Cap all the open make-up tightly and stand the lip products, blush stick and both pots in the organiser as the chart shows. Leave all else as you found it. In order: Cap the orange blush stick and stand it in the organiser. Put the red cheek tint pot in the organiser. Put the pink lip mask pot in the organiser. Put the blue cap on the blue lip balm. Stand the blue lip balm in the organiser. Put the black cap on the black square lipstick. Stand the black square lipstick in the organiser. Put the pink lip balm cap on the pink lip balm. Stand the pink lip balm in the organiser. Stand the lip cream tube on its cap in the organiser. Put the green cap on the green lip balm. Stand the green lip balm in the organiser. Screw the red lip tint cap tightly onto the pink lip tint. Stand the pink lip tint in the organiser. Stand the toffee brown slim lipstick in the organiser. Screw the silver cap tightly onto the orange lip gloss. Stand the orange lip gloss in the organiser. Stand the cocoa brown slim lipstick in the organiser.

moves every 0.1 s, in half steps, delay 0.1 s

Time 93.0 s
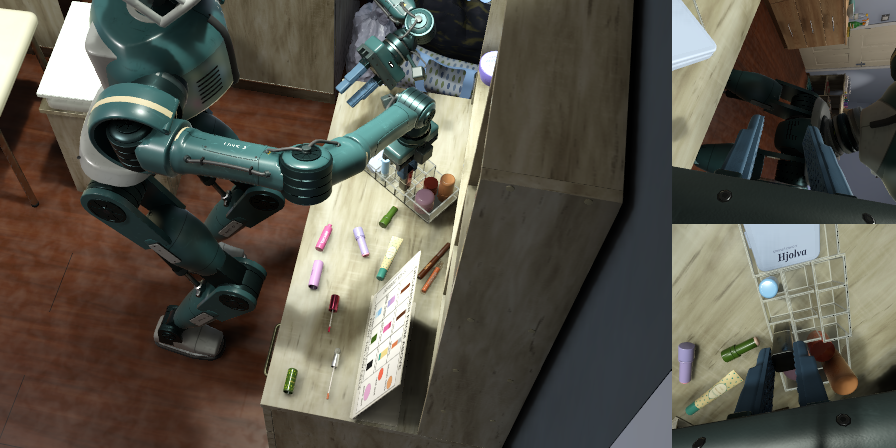C558 R540904534500600503571498570019e491827480 L508893574427537443451413506038e499861660

R496548501
hold
R493540503
R491538504500500502500
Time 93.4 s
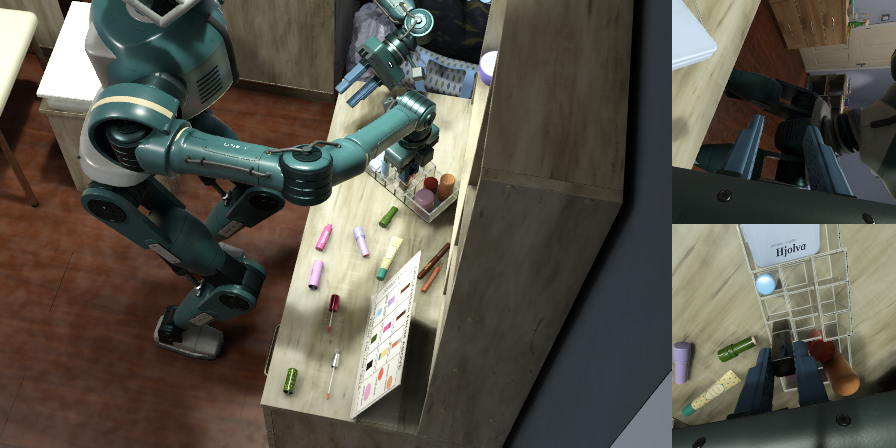C558 R541906533501600502571498570019e492828480 L509894574427537443451413506038e499861660

R491538506
R491536506
R491526506
R491516506
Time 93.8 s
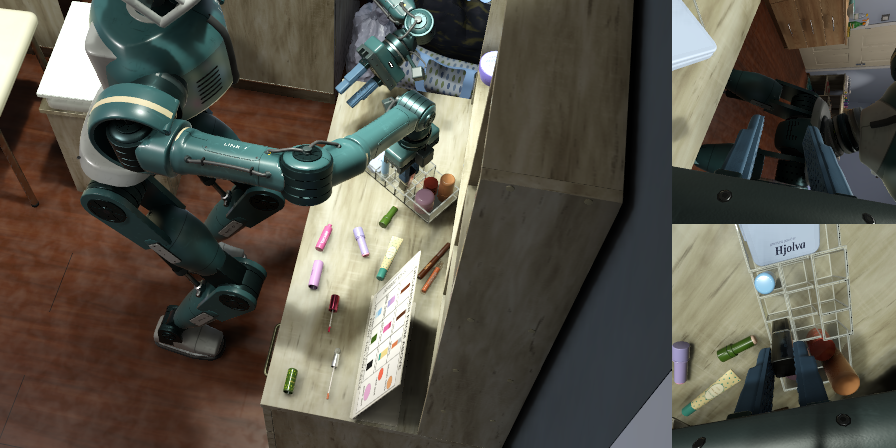C558 R541906533501600502572498570019e492827480 L509894574427537443451413506038e499861660

R491506506
R491496504500500502500
R496488501493500495500
R503486495485500487500
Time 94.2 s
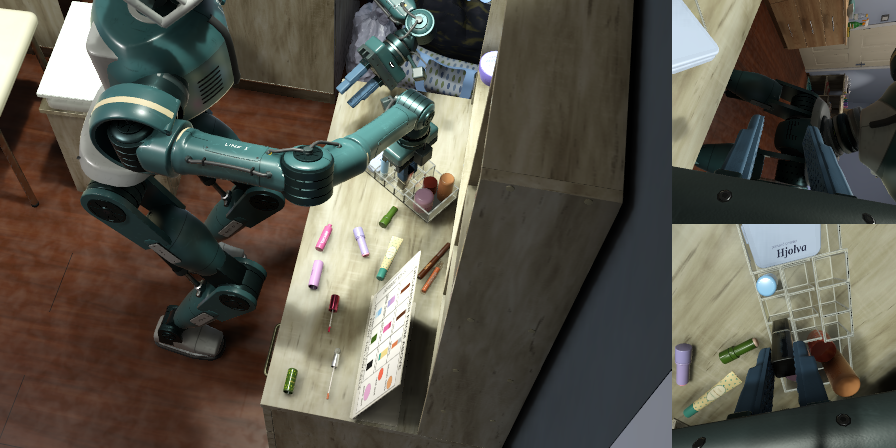C558 R540905534501600501572498570019e491826480 L509894574427537442451413506038e499861660

R504488497486500489500
R502494498490500492500
hold
hold
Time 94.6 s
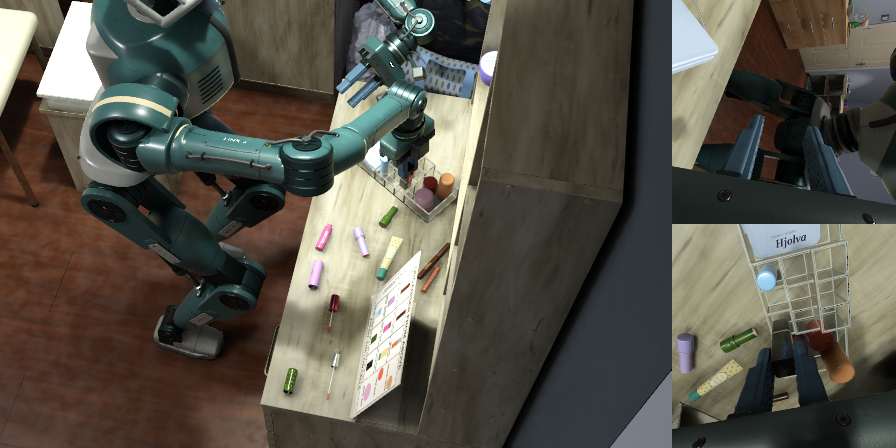C558 R540903533508599493571499570019e491823482 L509894574427537443451413506038e499861660

hold
R500500500
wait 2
R500504500
R498508500500502500500
R498514500
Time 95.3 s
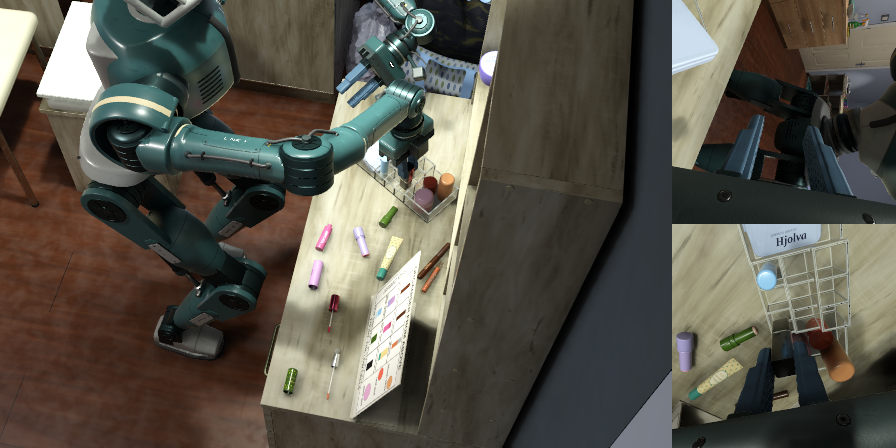C558 R540904533509599493571499570019e492823482 L509894574427537443451413506038e499861660

R498514502
R500514502
R500514500
R500510500
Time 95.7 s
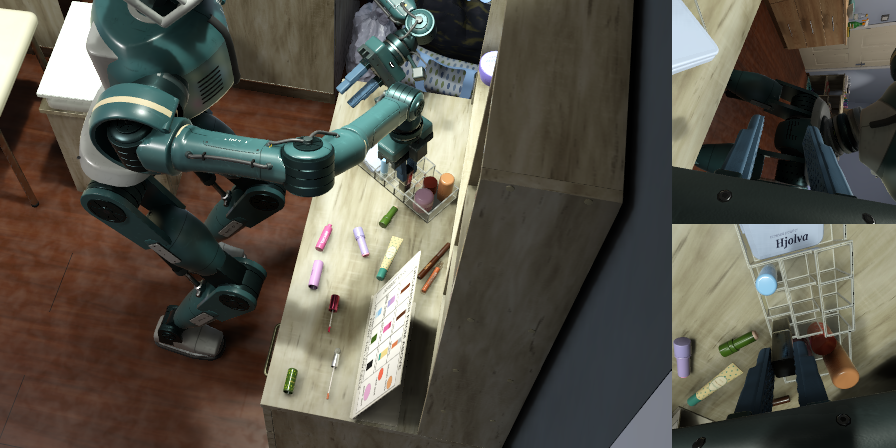C558 R540907534509599492572499569019e492825483 L509894574427537443451413506038e499861660

hold
R500500500
hold
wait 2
R500516500
